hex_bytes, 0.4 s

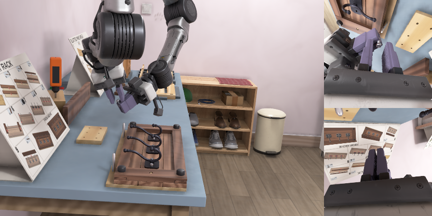R -102 334 1271, -65 54 -54, 64 0 -77, 2. L -123 303 1265, 33 91 26, -94 33 5, 21. Base. Camera 462, 2 25 97, 100 -6 0

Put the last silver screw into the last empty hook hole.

800800800800800800FEE7FA7F9809800800800FFF800800800
